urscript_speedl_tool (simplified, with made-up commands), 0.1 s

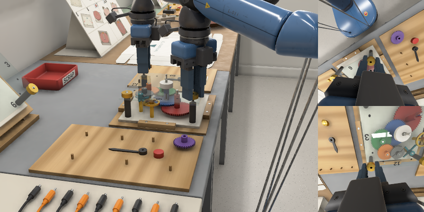R -46 350 1057, 0 100 0, -13 0 -99, 24. L 73 350 865, 0 100 0, -82 0 -58, 23. Base. Camera 440, -1 40 91, 100 1 0

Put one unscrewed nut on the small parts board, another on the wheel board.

right: speedl(in_tool([0.001, -0.032, -0.057, 0.00, 0.00, 0.78]), a=5)
right: rq_move(255)
left: speedl(in_tool([-0.021, 0.087, -0.059, 0.00, 0.00, 0.78]), a=5)
left: rq_move(255)
set_base([0.000, 0.000, 0.00])
